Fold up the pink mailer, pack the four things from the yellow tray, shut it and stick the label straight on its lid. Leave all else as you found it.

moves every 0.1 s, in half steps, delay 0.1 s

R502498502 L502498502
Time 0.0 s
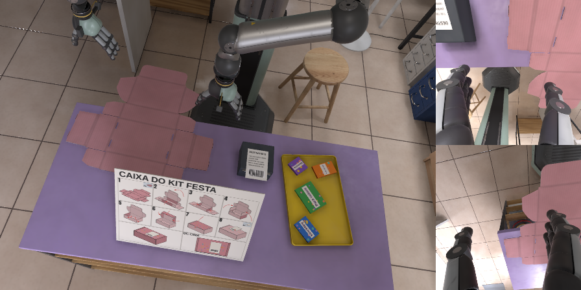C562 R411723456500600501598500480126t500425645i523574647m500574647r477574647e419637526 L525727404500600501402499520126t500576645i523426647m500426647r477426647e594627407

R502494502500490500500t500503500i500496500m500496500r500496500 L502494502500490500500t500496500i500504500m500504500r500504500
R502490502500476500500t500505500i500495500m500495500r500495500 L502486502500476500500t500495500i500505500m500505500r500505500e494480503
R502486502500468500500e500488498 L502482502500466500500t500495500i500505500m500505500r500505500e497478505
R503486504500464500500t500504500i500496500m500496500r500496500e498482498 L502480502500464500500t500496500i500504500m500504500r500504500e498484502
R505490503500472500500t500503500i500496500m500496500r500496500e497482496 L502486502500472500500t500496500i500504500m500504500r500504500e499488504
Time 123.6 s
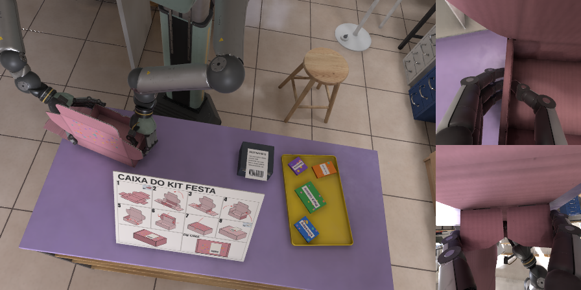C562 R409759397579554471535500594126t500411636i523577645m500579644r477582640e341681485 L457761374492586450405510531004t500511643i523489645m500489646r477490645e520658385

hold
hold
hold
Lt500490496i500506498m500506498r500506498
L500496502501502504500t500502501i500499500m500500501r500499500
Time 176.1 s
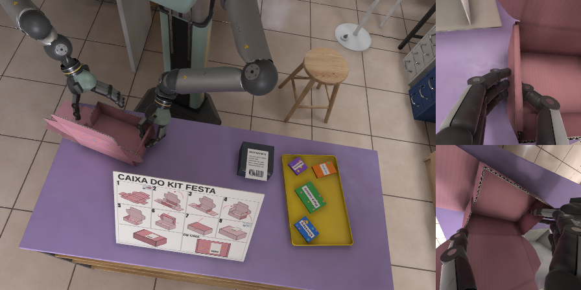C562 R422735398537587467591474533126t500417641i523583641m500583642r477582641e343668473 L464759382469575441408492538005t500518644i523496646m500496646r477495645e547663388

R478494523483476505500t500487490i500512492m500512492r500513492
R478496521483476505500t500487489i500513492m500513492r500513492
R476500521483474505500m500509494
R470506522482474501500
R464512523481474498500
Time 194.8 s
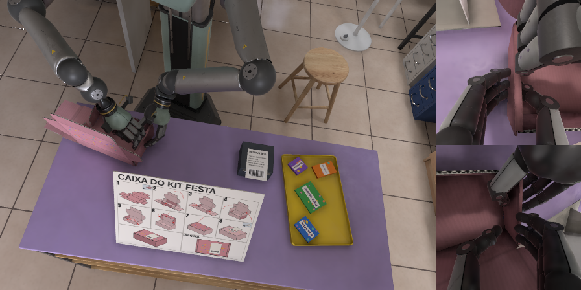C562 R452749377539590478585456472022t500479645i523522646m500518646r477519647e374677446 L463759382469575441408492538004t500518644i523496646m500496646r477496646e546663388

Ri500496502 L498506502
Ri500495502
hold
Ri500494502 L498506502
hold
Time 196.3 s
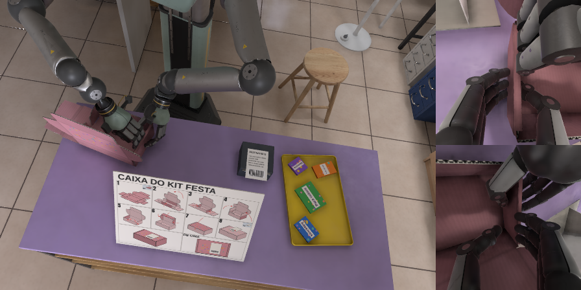C562 R452749377539590479585456472022t500479645i523518647m500519646r477519647e374678446 L463759383469575441408492538008t500520645i523494646m500494646r477494646e545663388

Ri500499500 L496498503t500503500i500497500m500498499r500497499
Ri500503500m500502501 L497498505t500504499
Ri500505499m500503501 Lm500499499
Ri500505499 Li500500499m500500499
Ri500506500m500503501 Lr500501500
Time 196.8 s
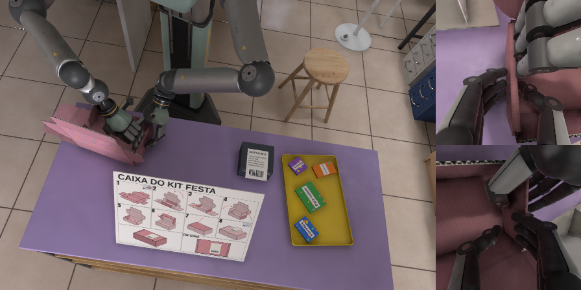C562 R451752377537590478586458472021t500479645i523515646m500518646r477519647e375678446 L462759383469575441408492538016t500524644i523490647m500490646r477490645e545664388

Ri500506501m500503501 Lm500499500r500499500
R500498502i500506501 Lt500496499i500503499m500501500r500500501
R494496503500496498500 Lt500494499i500504499m500503500r500501500
R487492505499490496500i500505501
R489478504498492490500 Lt500496500i500504499m500503499r500503499
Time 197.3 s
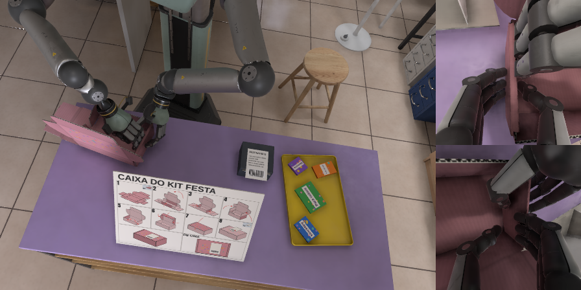C562 R450751377539590479587457475023t500479645i523521646m500520647r477519647e373678447 L462759383469575441408492538014t500522644i523491646m500491646r477490646e545664388

R497464505499498484500t500501500i500500501m500498500r500499500 Lm500503499r500501500
R505472505500502467500t500499500i500499500m500499499r500499500 Lt500498500
R512488508499506453500t500504499i500498499m500497499r500498499 Lt500499500i500502500m500501500
R507502507494506448500t500501500i500498500m500498500r500499500 Li500501500
R504508501485502446500i500499500m500500501e470562565 Lt500501500
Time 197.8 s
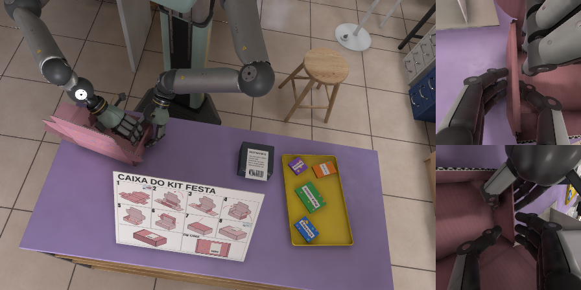C562 R452746378561576477571435475020t500481644i523520646m500518646r477518646e367683454 L462760383469575441408492538013t500522644i523491646m500491646r477491646e545664388

R502512500482500449500t500505498i500497499m500498499r500497499 Li500501500r500499500
R502512500482500451500t500500501i500499500m500499500r500499500 Lm500500501
R502512502484500458500t500500501
R502510502488500468500t500503499i500498500m500497499r500499500 Lm500501500
R504508501492500479500t500499500i500498500m500499500r500500501 Li500501500m500500499
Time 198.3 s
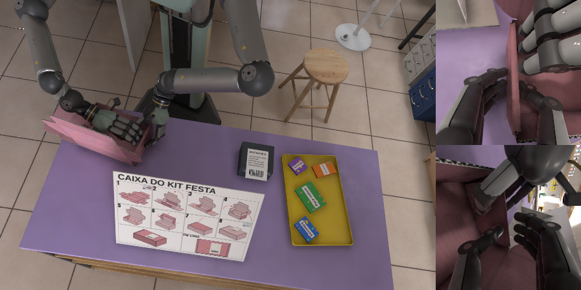C562 R454748378586540469537408486018t500482645i523519646m500517647r477516646e363698468 L462759383469575441408492538015t500524644i523491647m500491647r477490646e545664388

R504506501493500487500t500499500
Rr500501500
Rm500501500
hold
hold
R504502499499504496500
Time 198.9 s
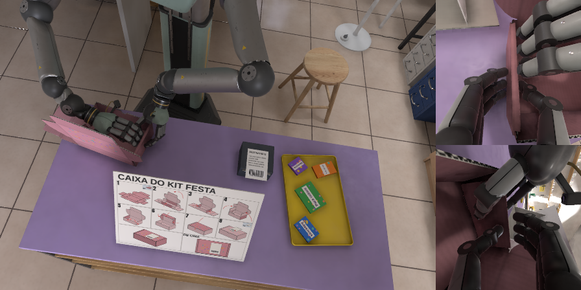C562 R454749377589531467529405490017t500482645i523517646m500517646r477517646e365702470 L462759383469575441408492538015t500524644i523491647m500491646r477490646e545664388

R506504499498504492500
R506506501498502492500
R506508501
R506510501498500498500
R506510501 Lt500495501i500492500m500495500r500493501
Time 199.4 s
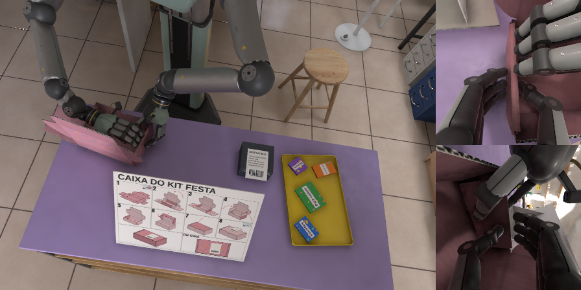C562 R455751377590527465525404490017t500483644i523517646m500517646r477517646e367705471 L462759383469575441408492538016t500523644i523491647m500490646r477490646e545664388

R505508503t500498501 Li500491500m500494500
R503504504 Li500494499m500493500
R500502502t500498501 Li500497499m500494500r500498500
Rt500498501 Li500500499
Rt500498501 Li500501500m500500501
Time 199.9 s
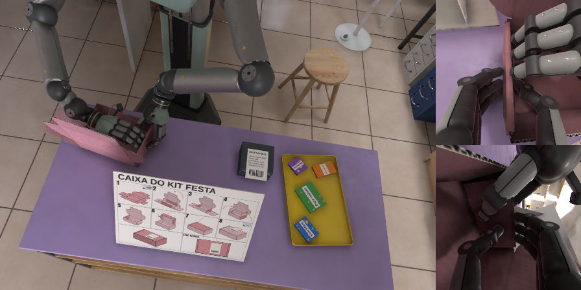C562 R456753377590526465525404491017t500482645i523517646m500517646r477517646e368705471 L462759383469575441408492538019t500519645i523482646m500482646r477483647e545664388

hold
R500496502 Lm500502500
R502490502503500506500t500499501
R502482502507500515500
R504480501509500527500
R506488501512500532500 Lt500499499i500502500
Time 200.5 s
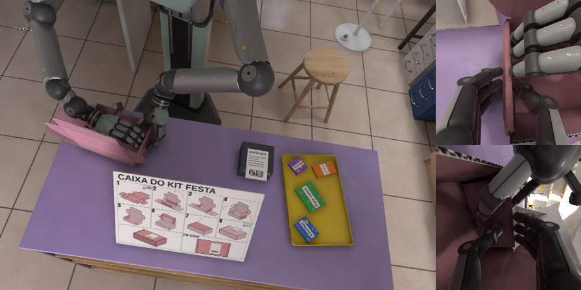C562 R456751377588532466530405488019t500480646i523517646m500517646r477517646e366703470 L462760383469575441408492538018t500519645i523483647m500483647r477483647e545664388

R506494501509500525500t500501499
R504500501505500515500
R500508502503500507500
R500506502
R500508502 Lt500498500
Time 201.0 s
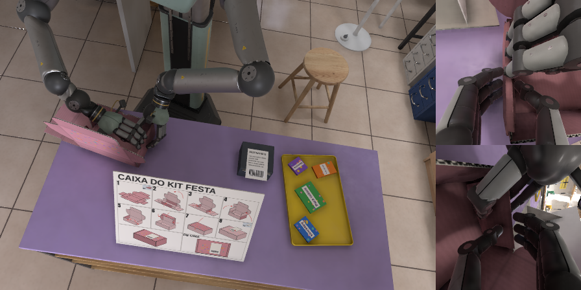C562 R457751376581550469547414482018t500481645i523517646m500517646r477517646e366698465 L462760383469575441408492538019t500519645i523483647m500483647r477483647e545664388

R500508502
Rm500499500
R500506502 Lt500498499
Ri500498500r500499500
Ri500497500m500497500 Lt500498499i500502499
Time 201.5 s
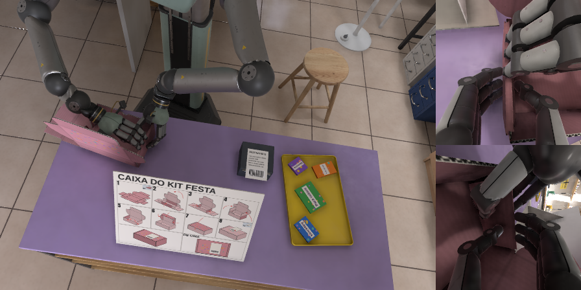C562 R457752376581550469547413482020t500481645i523519647m500518647r477518646e366698465 L462759383469575441408492538018t500519645i523483647m500483647r477483647e545664388

Rr500498500
Ri500496500
Ri500496499m500496499 Lt500500499i500500499m500499500r500498500
Rr500497500 Lt500505500i500496499m500495500r500495500
Ri500495499m500496499 Lt500509500i500492499m500491500r500492500
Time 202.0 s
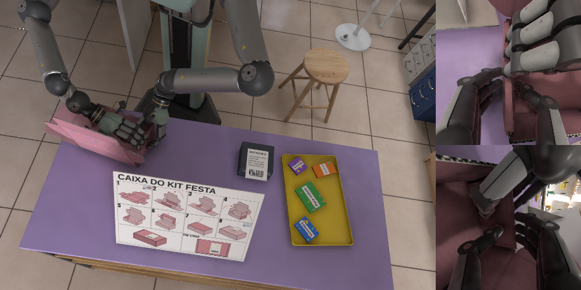C562 R457752376581550469547413482019t500481645i523518647m500518647r477518647e366698465 L462760383469575441408492538019t500519645i523482646m500482647r477482647e545664388

Rm500496499 Lt500510500i500491500r500492500
Ri500495499m500495499 Li500494501
Lt500503500
R501506504r500497499
Ri500495498
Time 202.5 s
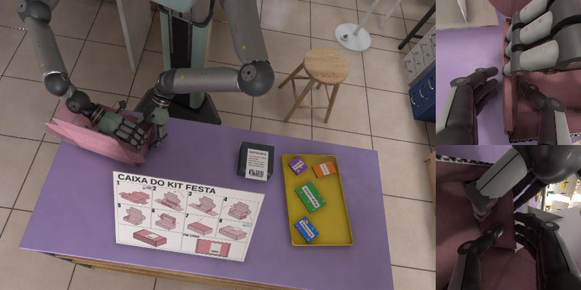C562 R457752376581550469547413482019t500481645i523518647m500517647r477517647e366698465 L462759383469575441408492538037t500528645i523474647m500474647r477474647e545664388

Rt500501500i500494498 L500496502t500499500
L501494504
L502490510
L507470523
Rm500495498 L511450537t500501500i500499500m500499500r500499500
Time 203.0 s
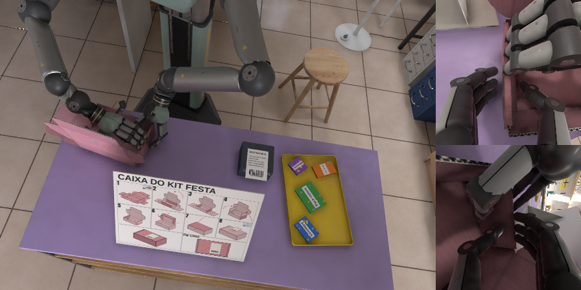C562 R457752376581550469547413482018t500481645i523517647m500517647r477517647e366698465 L463758384469575441408492538037t500528645i523473647m500474647r477474647e545664388

L511438537t500505500i500496500m500496500r500496500e483516495
Ri500494498 L511432526502498500500t500508500i500492500m500492500r500492500e446486484
L514444509512488498500t500511500i500490500m500490500r500490500e439448477
Rm500496499 L527470493529470494500t500512500i500489500m500489500r500489500e466414480
Rt500501500r500498499 L538486484541458492500t500512500i500488500m500488500r500488500e491400487
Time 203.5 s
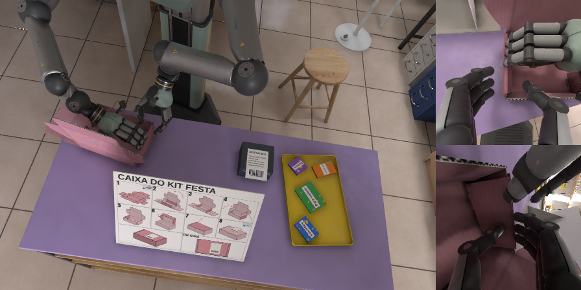C562 R457752376581550469546413482017t500481645i523517647m500516646r477517647e366698465 L468743391475581447405489528056t500537645i523464647m500464647r477464647e539657386

L538492484547456493500t500512500i500488500m500488500r500488500e512408498
L536492485548456495500e536438509
L533494483549458501500e552470514
L529500484546458507500e569496519
L525504483544460518500e581520527
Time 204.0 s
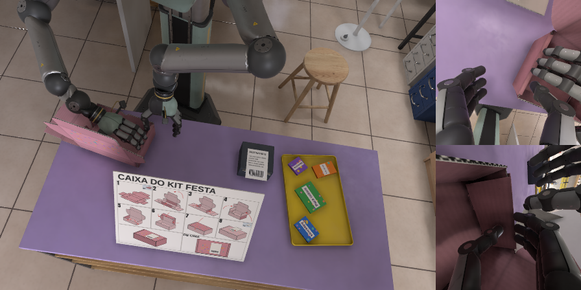C562 R457752376581550469546413482017t500482645i523517647m500517646r477516646e366698465 L477742387491598481402488484079t500549645i523452647m500452647r477452647e550644388

Ri500494498 L523510483545458524500e586530532
Rr500499500 L523512483543460524500e574534532
L521510482541460524500e561530533
Rr500500501 L521512484542458526500e555524530
L523512483542458526500e549524531
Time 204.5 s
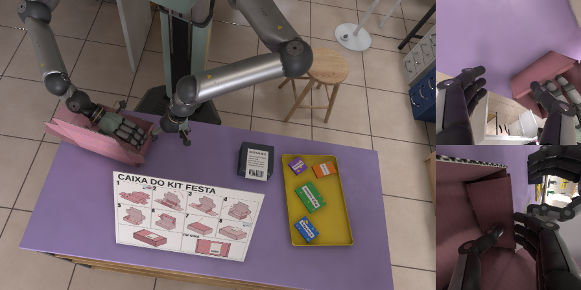C562 R457752376581550468547413482017t500482645i523517646m500516646r477516646e366699465 L482745383472595511418483446079t500549645i523452647m500452647r477452647e567650395

L524512485540460525500e540526529
L516518487538458529500e539532531
L504524489531458535500e539534535
Ri500494499m500497500r500501501 L495530493526458540500e538536537
L489530496523456542500
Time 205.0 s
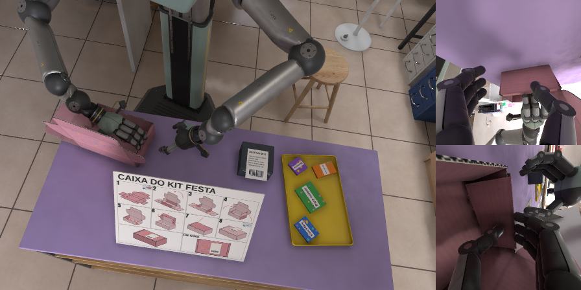C562 R457752376581550468547413482017t500482645i523517647m500516647r477516647e366698465 L485750379436573524453489412079t500549645i523452647m500452647r477452647e581659406

L491524498515466534500
Ri500493498r500501500 L496512501505484517500
Rt500499500
Rm500497499 L496498503500498500500
hold
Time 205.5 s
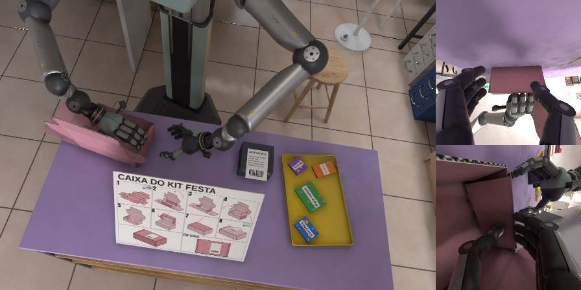C562 R457752376581550469547413482017t500482645i523517647m500517647r477516647e366698465 L483753378423561518469489406080t500549645i523452647m500452647r477452647e584663410

hold
Rt500499500m500497498 L500500502
Ri500493497 Lt500504500i500497500m500497500r500497500
Lt500518499i500483499m500483499r500483499
Lt500536492i500464492m500469494r500464492
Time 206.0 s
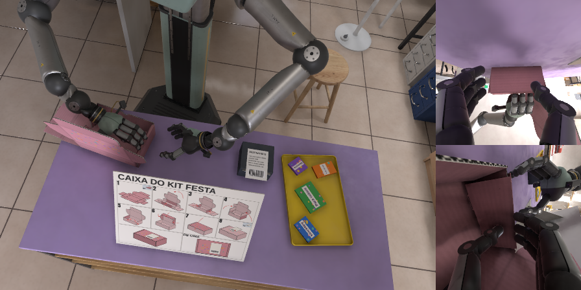C562 R457752376581550469547413482016t500482645i523517646m500516646r477516646e366698465 L484753378423561518470489405089t500554645i523447647m500447647r477447647e585663410

Ri500493498m500498500 Lt500544484i500459487m500456486r500459487
Lt500538481i500463483m500461483r500463483
Rt500499501
Rr500502501 Lr500489492
Rt500498501 Lt500505495i500496497m500497497
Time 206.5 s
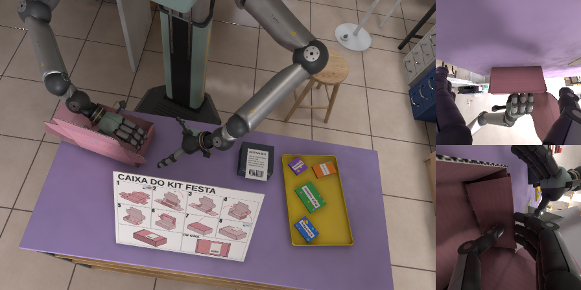C562 R457752376581550469547413482016t500482645i523517647m500516646r477516646e366698465 L484753378423561518470489405126t500597630i523400630m500399630r477400631e585663410

Rm500498501 Lt500504497
Rr500501500 L487502496504500501500t500502498
Rm500498500 L465510488511500504500
Rt500499500 L448518484514502508500
Rm500499499r500499500 L444520483516502507500
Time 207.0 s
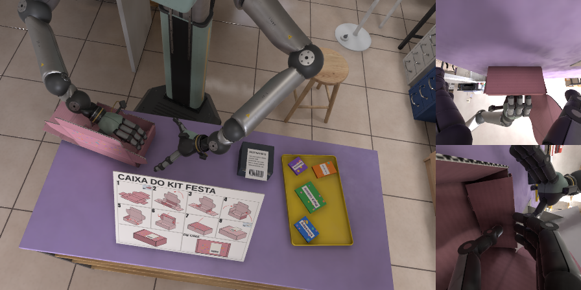C562 R457752376581550469547413482018t500481645i523516646m500516647r477518647e366698465 L479755376422558521469494405126t500602625i523397629m500397628r477400630e582665408

L457514488513500506500
L479506496
hold
hold
Ri500495499
